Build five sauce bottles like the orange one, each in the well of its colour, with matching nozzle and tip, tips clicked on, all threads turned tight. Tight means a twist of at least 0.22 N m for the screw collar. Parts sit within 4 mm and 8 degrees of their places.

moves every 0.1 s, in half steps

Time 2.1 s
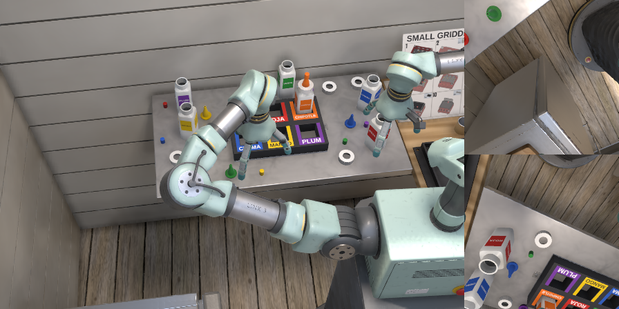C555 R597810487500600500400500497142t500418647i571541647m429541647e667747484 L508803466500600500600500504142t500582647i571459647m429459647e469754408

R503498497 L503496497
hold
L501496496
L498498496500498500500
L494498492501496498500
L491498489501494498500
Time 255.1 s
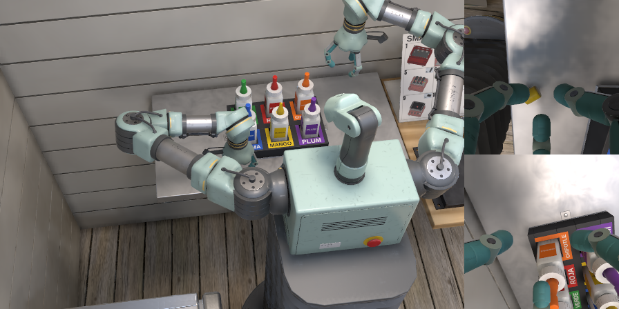C555 R578817556499600501439500421060t500462646i533519646m467519646e640768521 L496867494500600500438500578027t500522646i519489646m481489646e429796478

L504526495
L503524497
L503518497
L501512498
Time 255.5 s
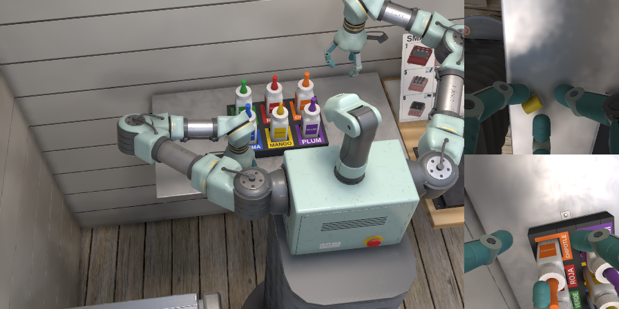C555 R578817556499600501439500421060t500462646i533519646m467519646e640768521 L497871493500600500438500578027t500522646i519489646m481489646e430799478

L501506498
hold
hold
Li498501500m502501500
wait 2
Li499500501m500500501
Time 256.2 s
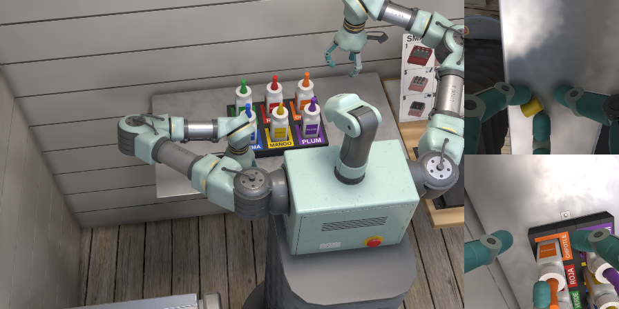C555 R578817556499600501439500421060t500462646i533519646m467519646e640768521 L497872493500600500438500578024t500522646i517490647m483490647e430800478

Li501500501
Lm499500501
L501500498
hold
hold
L501498498
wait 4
L501496498
hold
Li500500501m500500501
Li499500500
hold
Lm501501500
hold
Li498501499m501500499
Li497502500m504502500
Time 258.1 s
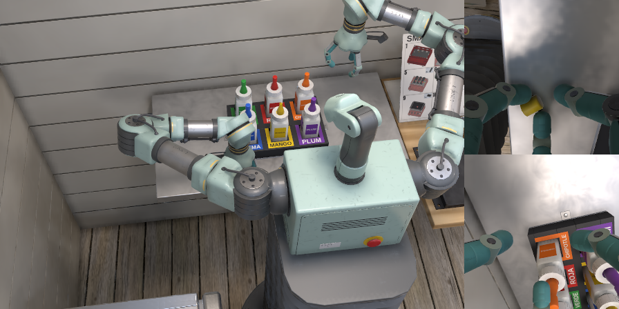C555 R578817556499600501439500421060t500462646i533519646m467519646e640768521 L497872493500600500438500578024t500522646i517490647m483491648e430800478

hold
Li497502500
Li496502500m504502499
Lm505502498
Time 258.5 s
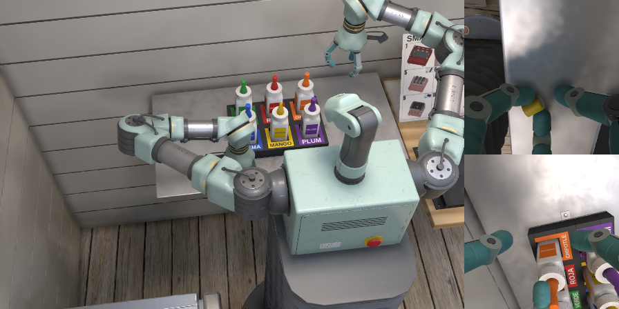C555 R578817556499600501439500421060t500462646i533519646m467519646e640768521 L497872493500600500438500578020t500522646i514492647m486492648e430800478

Li496501500m506502498
Li495501500m506502498
L501498498i494500499m507502498
Lm507501497
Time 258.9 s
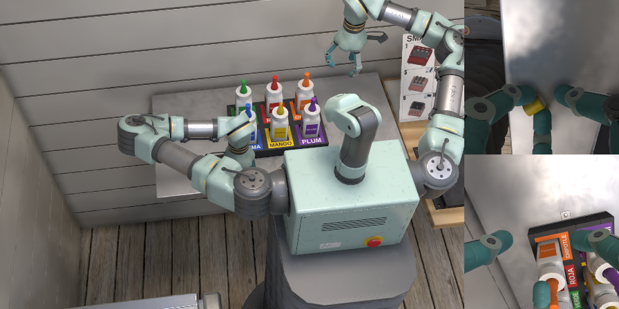C555 R578816556499600501439500421060t500462646i533519646m467519646e640768521 L497872493500600500438500578018t500522646i514493649m487494648e430800478

Li496500498m509501496
hold
Lm509500496
hold
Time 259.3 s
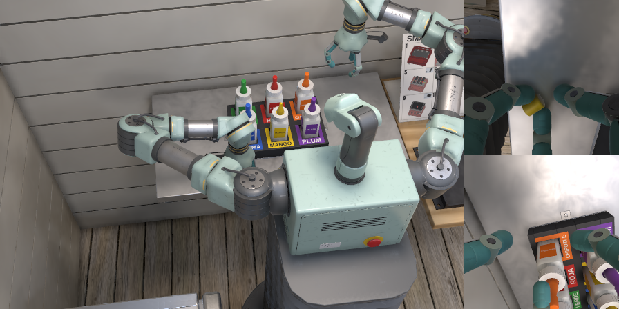C555 R578817556499600501439500421060t500462646i533519646m467519646e640768521 L497872493500600500438500578018t500522646i515492648m489494647e430800478

hold
L501494498
L501490498
L501482498
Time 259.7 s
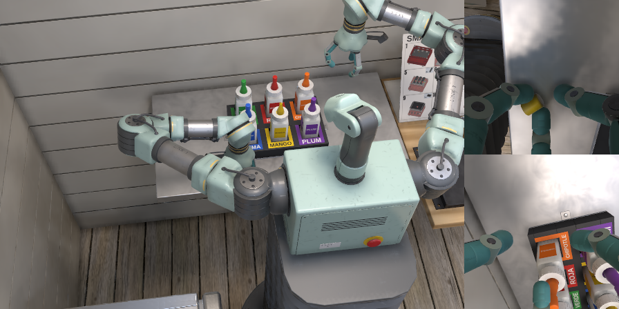C555 R578817556499600501439500421060t500462646i533519646m467519646e640768521 L497871493500600500438500578018t500522646i516492649m490493646e430799478

L501474498
L503468497
L501466496
L501470496
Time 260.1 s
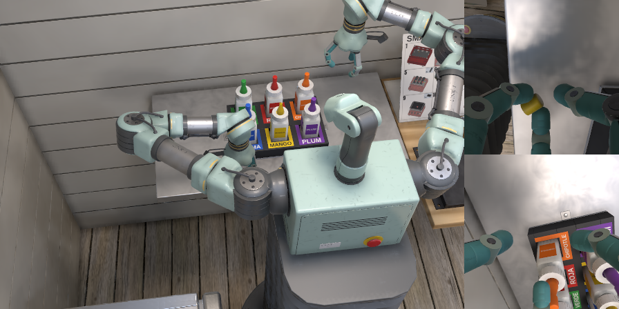C555 R578817556499600501439500421060t500462646i533519646m467519646e640768521 L497867493500600500438500578018t500522646i516492649m490493646e429797478

L501478498
hold
hold
L501496498
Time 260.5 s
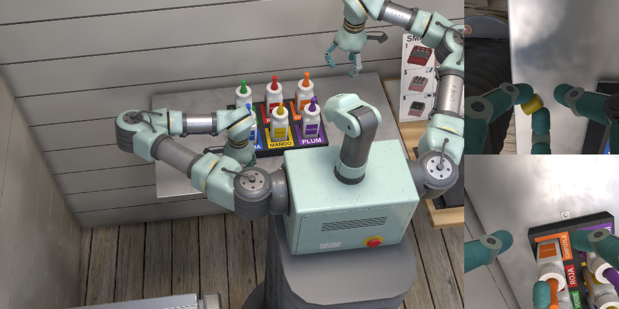C555 R578817556499600501439500421060t500462646i533519646m467519646e640768521 L497864493500600500438500578018t500522646i516492649m490493646e429796478

hold
hold
L502482501503508503500
L502462510506518505500
L502434525512534508500
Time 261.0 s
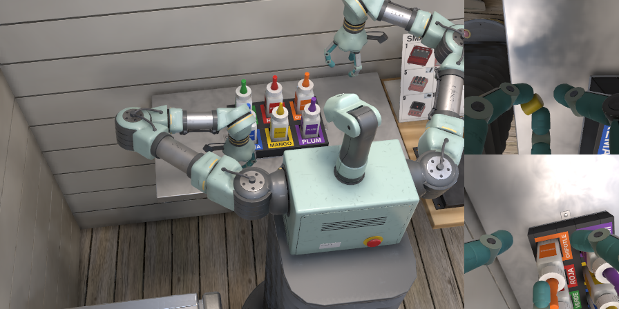C555 R578817556499600501439500421060t500462646i533519646m467519646e640768521 L497861494498600502443497582018t500522646i516492649m490493646e429794479

L503412542518550510500
L503394555525562511500
L503386561531572510500
L501386561535580509500e492418469
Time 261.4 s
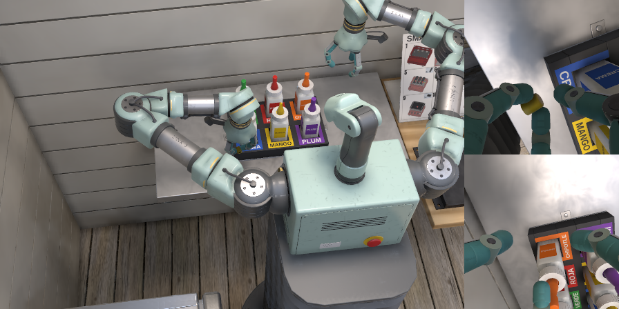C555 R578817556499600501439500421060t500462646i533519646m467519646e640768521 L497844504496598518477482595018t500522646i516492649m490493646e431781480

L498388561540584505500
L487388555541586501500
L474388546541586495500
L457390529537584490500
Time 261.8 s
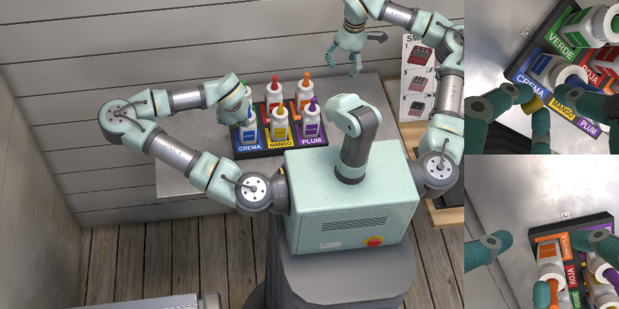C555 R578817556499600501439500421060t500462646i533519646m467519646e640768521 L495825514511592539524460588018t500522646i516492649m490493646e425772467

L441398513536584486500
L435418500531576485500
L434444494527566484500
L440478494523556485500
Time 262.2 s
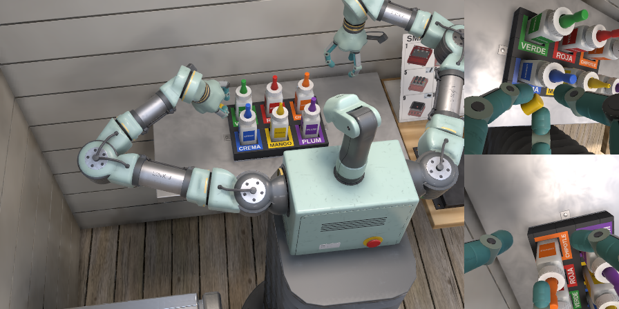C555 R578816556499600501439500421060t500462646i533519646m467519646e640768521 L484812515538582543552443563018t500522646i516492649m490493646e415780443

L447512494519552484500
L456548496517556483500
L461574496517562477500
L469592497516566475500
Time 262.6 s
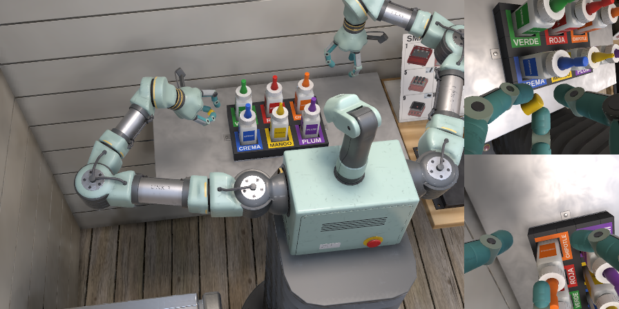C555 R578817556499600501439500421060t500462646i533519646m467519646e640768521 L477820514560573534562431538018t500522646i516492649m490493646e413787431

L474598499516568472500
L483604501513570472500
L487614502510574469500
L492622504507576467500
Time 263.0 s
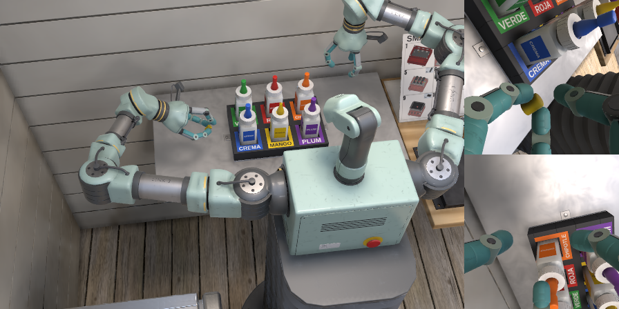C555 R578816556499600501439500421060t500462646i533519646m467519646e640768521 L474839514581559508558419508016t500522646i514492648m492493645e414791438

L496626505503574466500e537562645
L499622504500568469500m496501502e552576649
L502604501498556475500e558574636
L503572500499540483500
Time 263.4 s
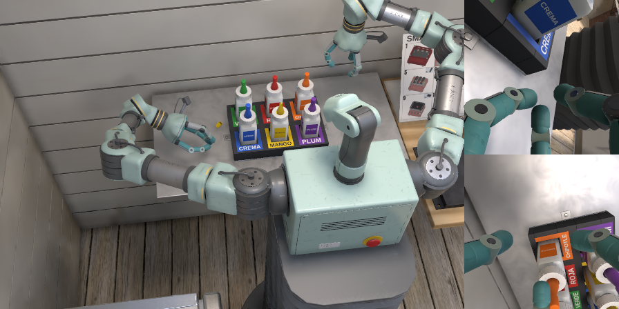C555 R578817556499600501439500421060t500462646i533519646m467519646e640768521 L473858514587543475542410489013t500522646i510493647m491494646e420802461

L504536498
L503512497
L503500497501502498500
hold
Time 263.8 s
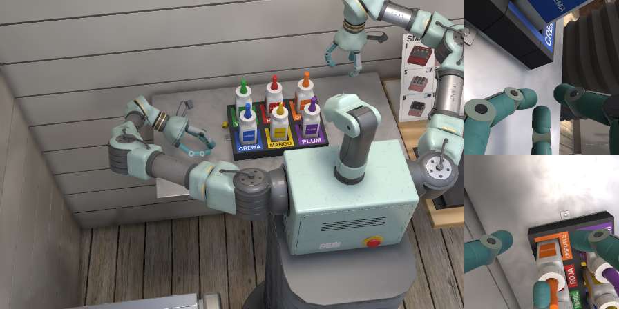C555 R578816556499600501439500421060t500462646i533519646m467519646e640768521 L473862514586541470538409487014t500521646i510493647m491494646e424806468

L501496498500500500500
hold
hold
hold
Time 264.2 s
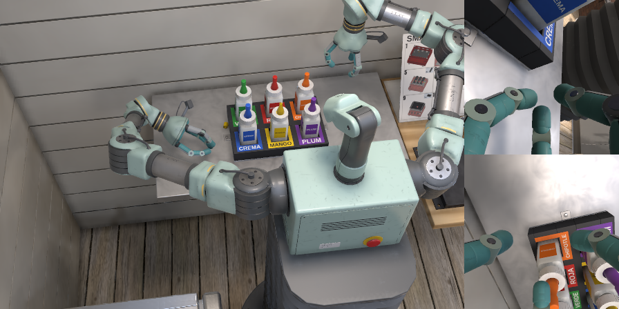C555 R578817556499600501439500421060t500462646i533519646m467519646e640768521 L473862514586541470538409487014t500521646i510493647m491494646e424806468

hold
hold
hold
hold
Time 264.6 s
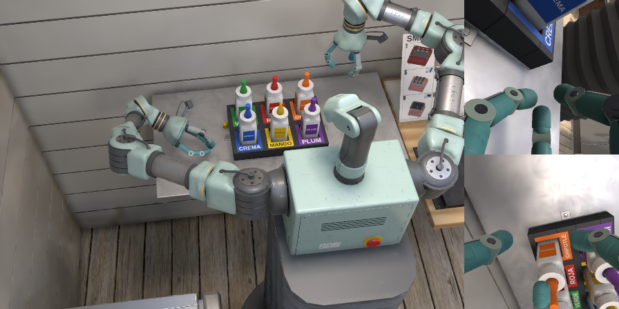C555 R578816556499600501439500421060t500462646i533519646m467519646e640768521 L473861514586541470538409487014t500521646i510493647m491494646e424806468

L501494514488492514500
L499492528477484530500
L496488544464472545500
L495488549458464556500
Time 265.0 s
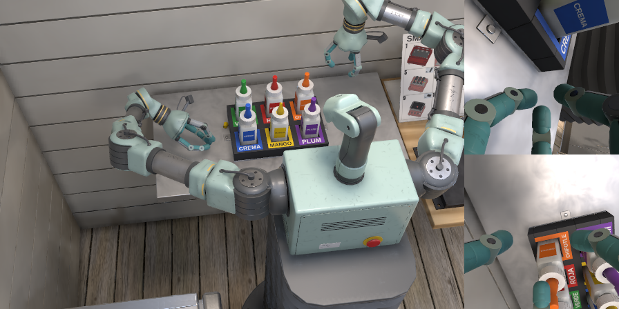C555 R578817556499600501439500421060t500462646i533519646m467519646e640768521 L472861519581551472555416504014t500521646i510493647m491494646e425803470

L496486551457456560500
L497486550455452562500
L497486547458446562500
L496486544462442560500
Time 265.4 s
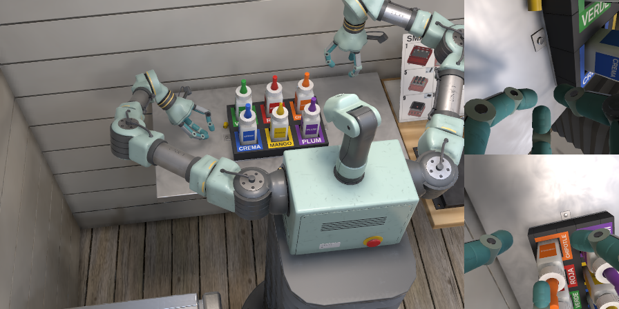C555 R578817556499600501439500421060t500462646i533519646m467519646e640768521 L471860528566572477573446541014t500521646i510493647m491494646e426796474

L496486544466440558500
L496488544469436558500
L496488544473434556500e524456534
L499490544477430554500
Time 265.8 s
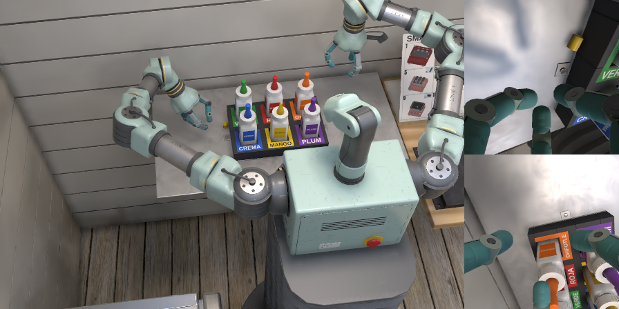C555 R578816556499600501439500421060t500462646i533519646m467519646e640768521 L469859536546587484564480574014t500521646i510493647m491494646e429790478

L499490544482428553500
L499492544486426551500
L497494547491424550500
L497500547495422549500
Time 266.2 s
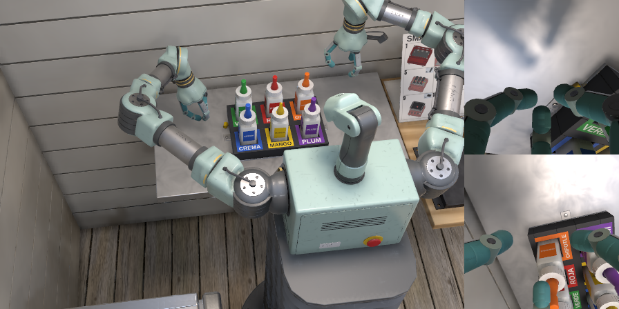C555 R578817556499600501439500421060t500462646i533519646m467519646e640768521 L468859545524597491529501596014t500521646i510493647m491494646e433783483

L497510547501422545500
L498518543505426541500
L498520530507444532500
L501516514506462521500
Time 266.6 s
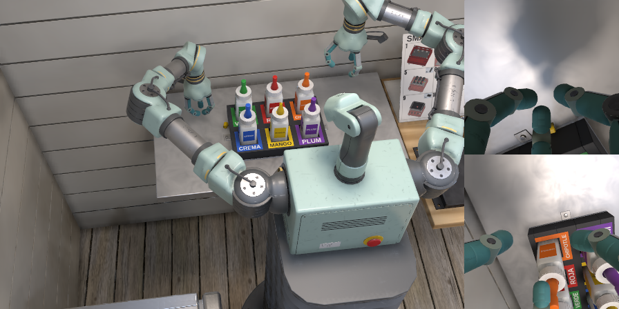C555 R578817556499600501439500421060t500462646i533519646m467519646e640768521 L467862552503600499490502600014t500521646i510493647m491494646e439781489

L502510504
L501504498502492504500
hold
hold
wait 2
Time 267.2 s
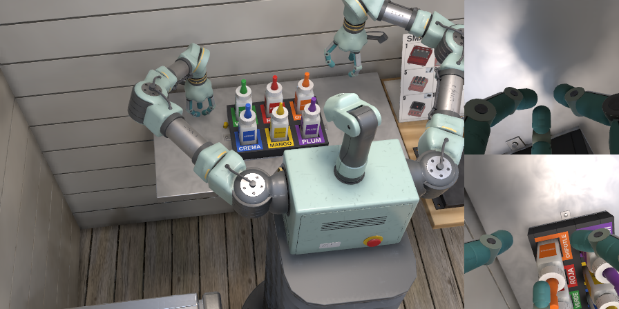C555 R578816556499600501439500421060t500462646i533519646m467519646e640768521 L466863552500600500484500599014t500521646i510493647m491494646e439781490

hold
L504496498
hold
hold
L503496497
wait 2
Li504499500m497498500
hold
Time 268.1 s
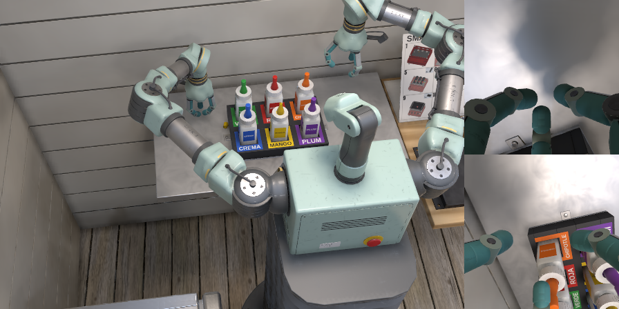C555 R578817556499600501439500421060t500462646i533519646m467519646e640768521 L467863552500600500485500599015t500521646i511493647m490494646e440781490

Lm493496503
Li503499500m493496503
Li503499500m493496503
Li503498499m493496502
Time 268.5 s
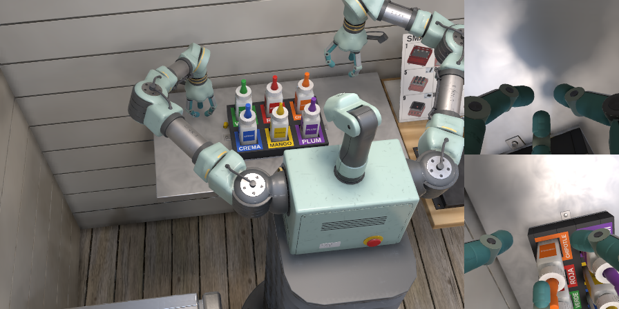C555 R578817556499600501439500421060t500462646i533519646m467519646e640768521 L467863552500600500484500599023t500522646i515491647m483490649e440781490

Li503498499m493496502
Li504498500m493496502
Lm492496502
Lm492496502
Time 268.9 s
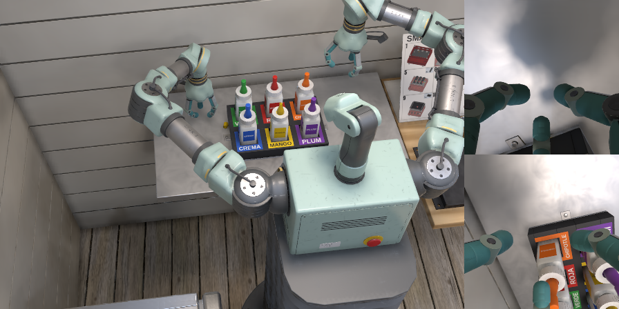C555 R578817556499600501439500421060t500462646i533519646m467519646e640768521 L467863552500600500484500599032t500522646i519489646m475485651e440781490

Lm492496501
Lm492495501
Lm492495501
Lm492495500
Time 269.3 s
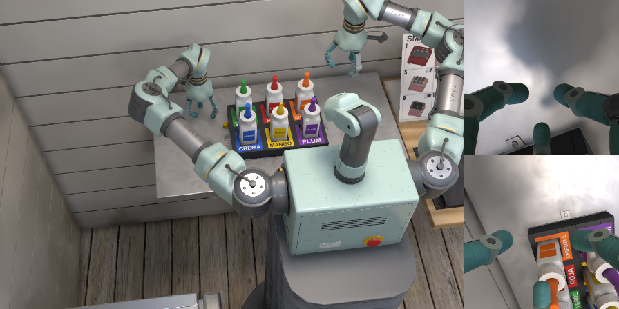C555 R578817556499600501439500421060t500462646i533519646m467519646e640768521 L467863552500600500484500599040t500522646i519489646m465480653e440781490

Lm492495500
Lm492496500
Lm492496500
Lm492496499
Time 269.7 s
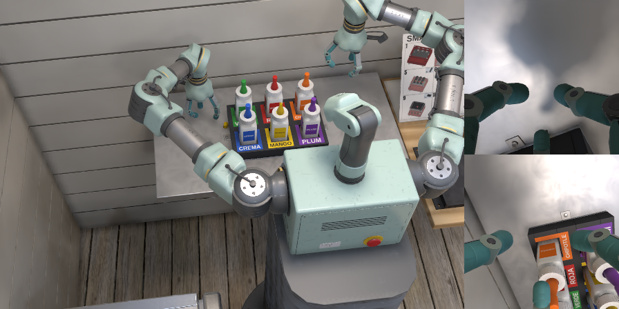C555 R578817556499600501439500421060t500462646i533519646m467519646e640768521 L467863552500600500484500599047t500522646i519489646m456475653e440781490

Lm492495499
Lm492495499
Lm492495499
Lm492495498
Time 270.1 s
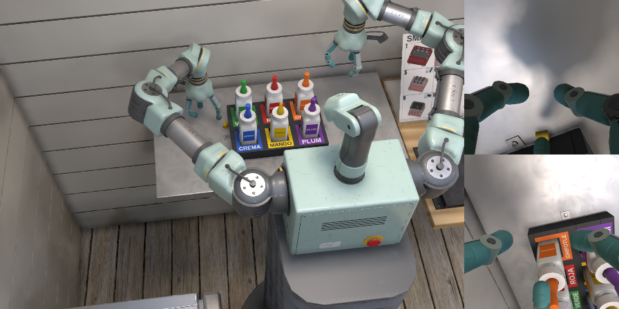C555 R578817556499600501439500421060t500462646i533519646m467519646e640768521 L467863552500600500484500599054t500522646i519489646m446469652e440781490

Lm492495498
Lm492495498
Lm492496498
Lm492496497
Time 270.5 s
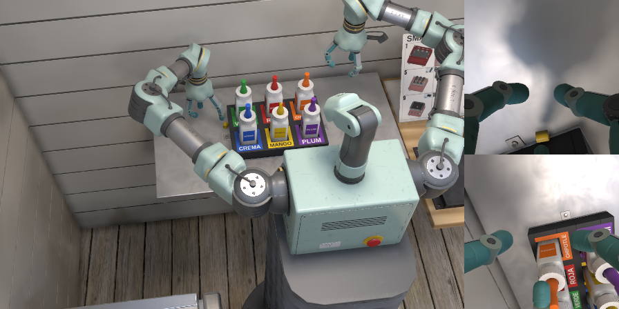C555 R578817556499600501439500421060t500462646i533519646m467519646e640768521 L467863552500600500484500599062t500522646i519489646m437464650e440781490

Lm493496497
Lm494496497
hold
hold
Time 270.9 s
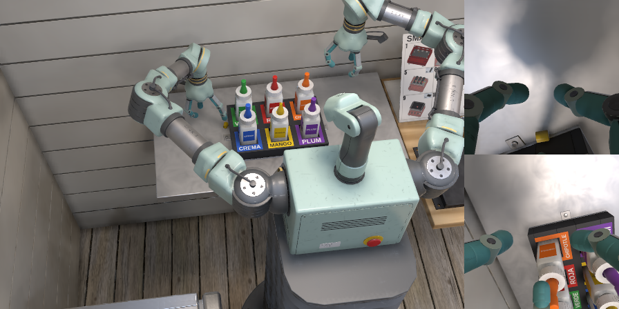C555 R578817556499600501439500421060t500462646i533519646m467519646e640768521 L467863552500600500484500599067t500522646i519489646m429459647e440781490

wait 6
L503502497
L504510495
L505518494
L506522492
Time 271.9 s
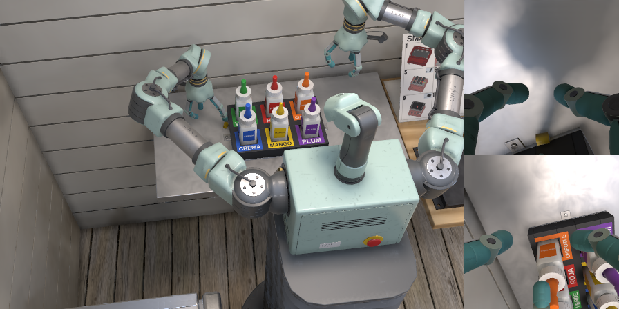C555 R578817556499600501439500421060t500462646i533519646m467519646e640768521 L467865552500600500484500599068t500522646i519489646m429459646e440782490

L505520494
L504516495
L503510497
L501506498
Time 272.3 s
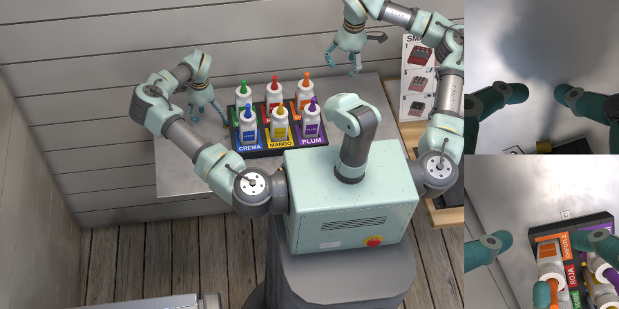C555 R578817556499600501439500421060t500462646i533519646m467519646e640768521 L467868551500600500485500599068t500522646i519489646m429459646e440784491

hold
hold
hold
L503498497
